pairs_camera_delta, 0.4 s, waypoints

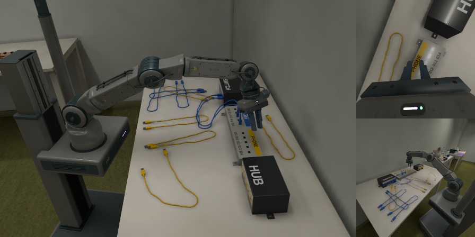R 308 32 1203, 23 93 28, -86 33 -39, 20. Base. Camera 816, -8 -84 -54

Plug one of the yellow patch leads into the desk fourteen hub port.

position x=+60 y=+34 z=-20 rotation rx=-11.5 ry=-16.5 rz=-20.8 | base forward=+0 left=+0 turn_left=+0.0
